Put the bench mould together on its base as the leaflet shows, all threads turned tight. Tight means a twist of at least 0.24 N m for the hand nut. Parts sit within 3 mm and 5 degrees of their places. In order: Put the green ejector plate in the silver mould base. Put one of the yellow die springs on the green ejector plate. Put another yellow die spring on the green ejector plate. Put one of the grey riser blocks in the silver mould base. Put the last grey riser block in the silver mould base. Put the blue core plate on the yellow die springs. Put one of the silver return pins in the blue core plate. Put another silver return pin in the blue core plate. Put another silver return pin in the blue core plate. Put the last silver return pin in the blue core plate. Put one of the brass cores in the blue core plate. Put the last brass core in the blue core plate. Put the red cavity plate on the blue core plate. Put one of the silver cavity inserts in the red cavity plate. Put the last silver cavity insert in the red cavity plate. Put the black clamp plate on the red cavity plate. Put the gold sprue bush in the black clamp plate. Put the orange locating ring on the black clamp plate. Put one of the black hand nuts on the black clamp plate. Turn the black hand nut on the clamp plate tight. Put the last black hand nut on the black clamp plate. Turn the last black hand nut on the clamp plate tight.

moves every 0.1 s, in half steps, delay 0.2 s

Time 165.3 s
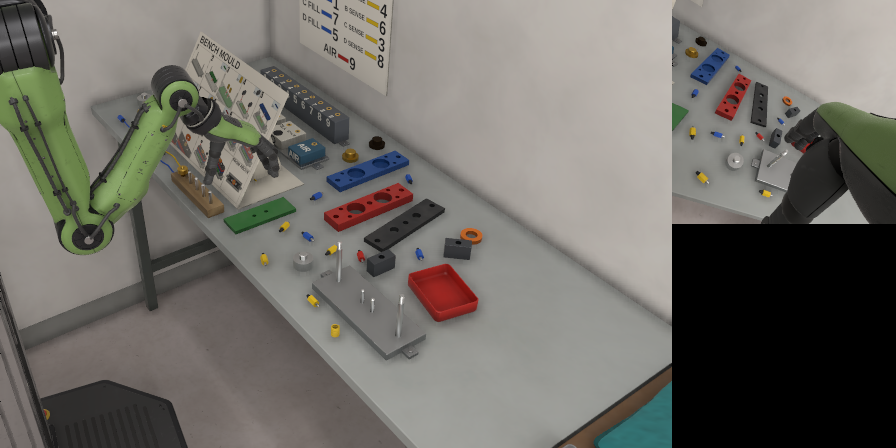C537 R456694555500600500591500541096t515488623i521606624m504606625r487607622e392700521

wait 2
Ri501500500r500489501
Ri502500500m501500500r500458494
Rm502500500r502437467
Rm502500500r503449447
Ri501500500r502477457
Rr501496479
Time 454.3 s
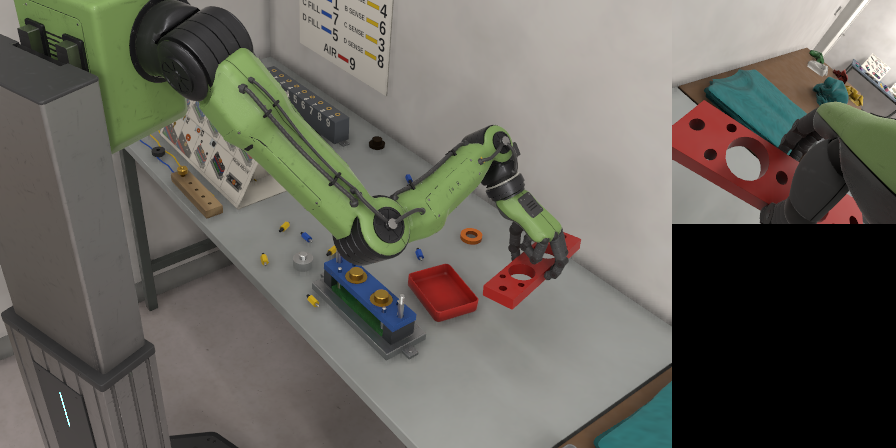C537 R589710500506600494568492427052t515512624i524579625m506579625r490544555e513668472

R497494503 B509500469
Rt501527495m500487497 B505500481
hold
R497494504
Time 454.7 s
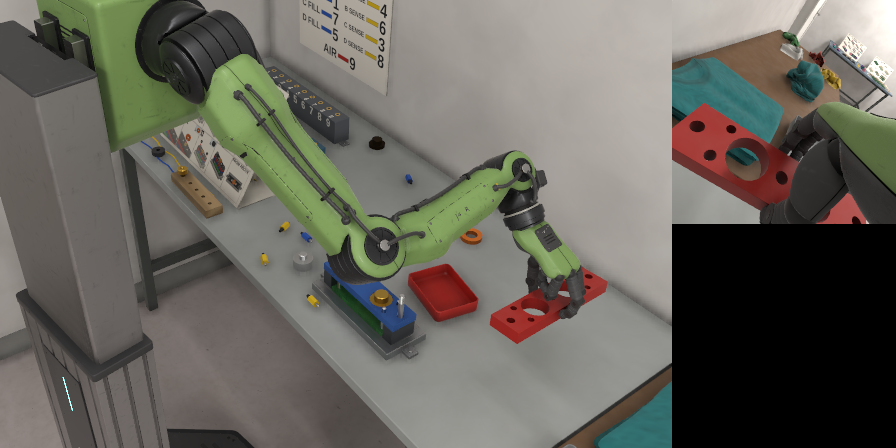C537 R590710486505600494560492421052t515512624i523579626m506579625r490544555e511668465

hold
Rt502526496i499488498
R500496500t502525496m499488497
hold
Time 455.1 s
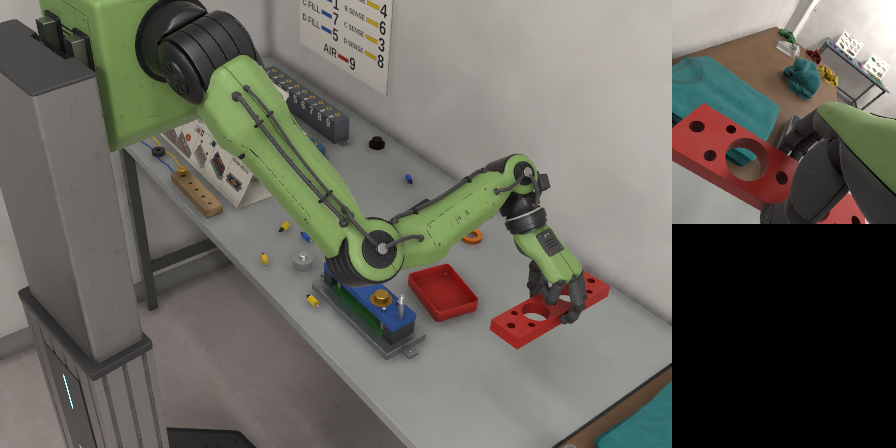C537 R590710485505600494560492420052t515512624i523579626m507579625r490544555e511668465

Rt502527495
Rt502530494i499486498m500486496
Rt502532493m500485495
Rt502533493i499485498
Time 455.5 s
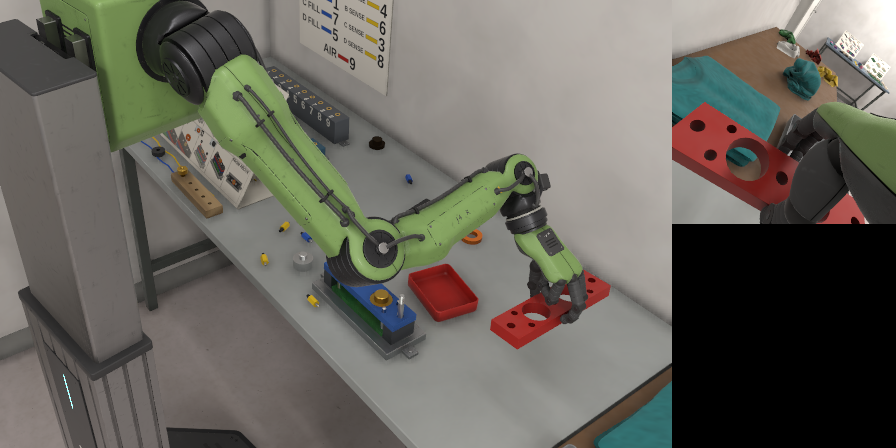C537 R590710485505600494560492420052t515512624i523579626m506579625r490544555e511668465

R494494505500498500500i499485497m500485496
R481488516498490501500t502532493
R466486527498482501500t502531493
R452488538498474501500t502530494i499487498m499486496
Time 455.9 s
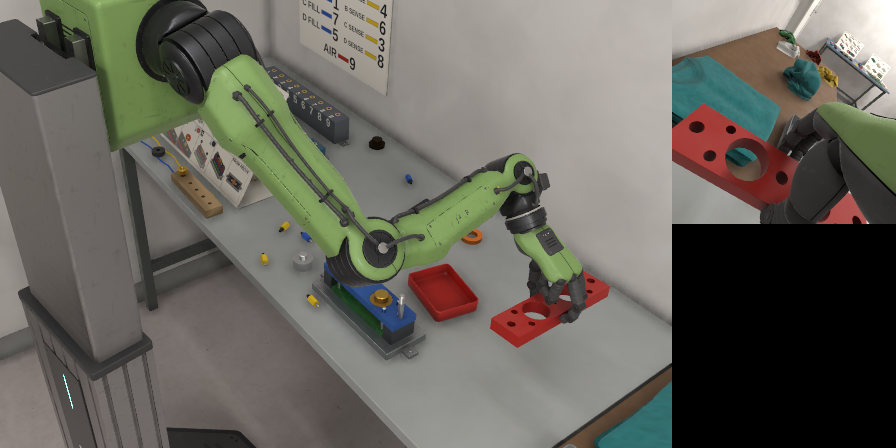C537 R588709487505600493563492422052t515512624i524579626m507579625r490544555e510668464

R443492544498468501500
R440496546499464503500t502529494
R441500548499464503500t502528495m500487497
R444502546502464504500i499488498
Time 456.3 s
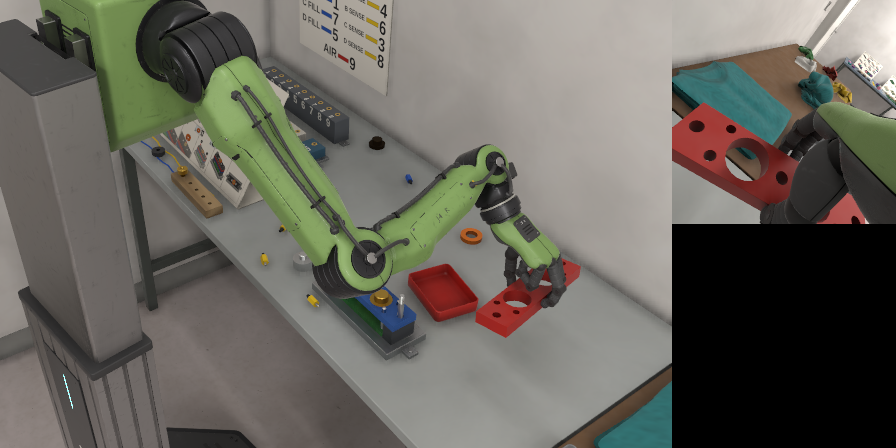C537 R577708495506600493579491439052t515512624i524579626m506579625r490544555e504671459

R444504546502464504500t501527495
R444504546502464504500
R446504545502464504500
R445504543500464504500
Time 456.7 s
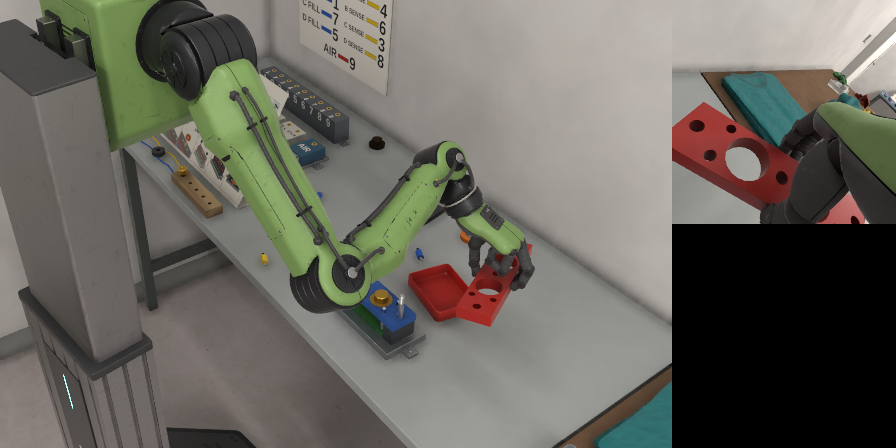C537 R566709503506600495591492459052t515512624i524579625m507579625r490544555e496674456

R445506543500464504500
R446508545502464504500
R446510545502464504500
R443510544502464504500
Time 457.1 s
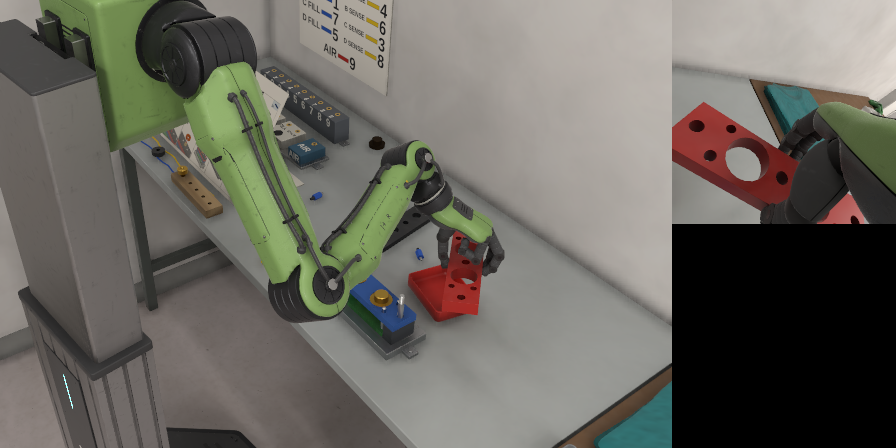C537 R555710512505600496599495485052t515512624i524579625m507579625r490544555e489678455

R443510544502466504500
R443514544500464504500
R444516546499464503500
R441518548501464502500
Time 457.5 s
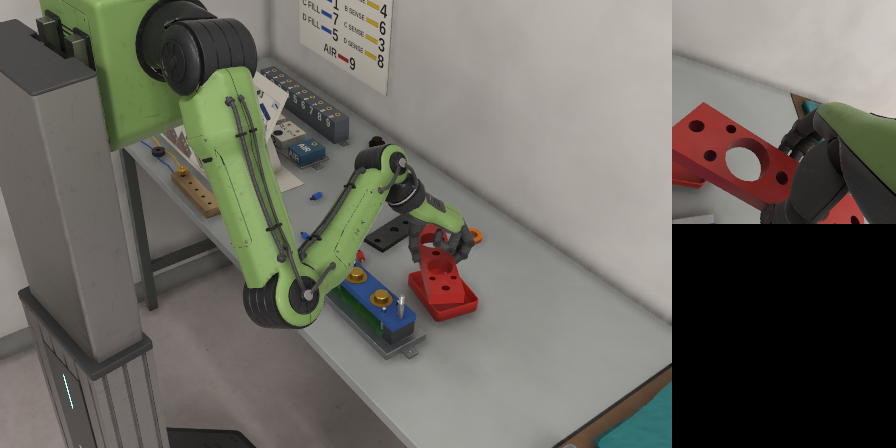C537 R542713522503600497599498516052t515512624i524579625m507579625r490544555e479682457

R441520548501464502500
R438526547501464502500
R438532547501466502500
R442540545501470502500
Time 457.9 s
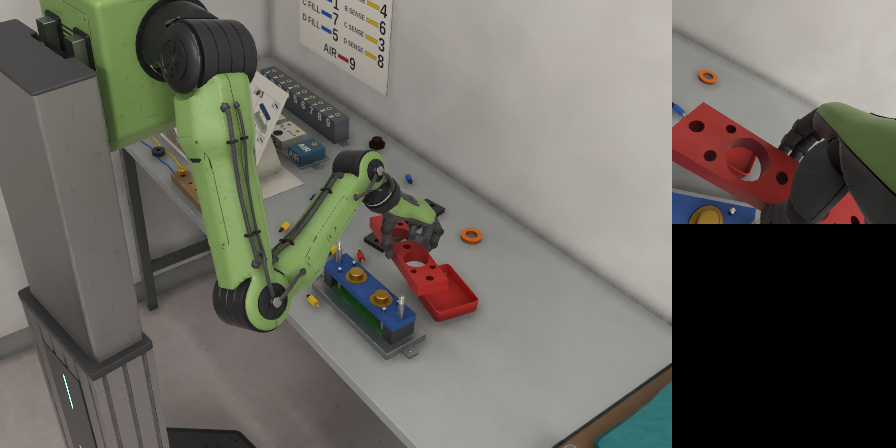C537 R531718531502600498592499539052t514512624i524579625m507579625r490544555e466688463

R452544538501474502500
R469542523500484500500t503527495
R484534512499492503500
R492516506
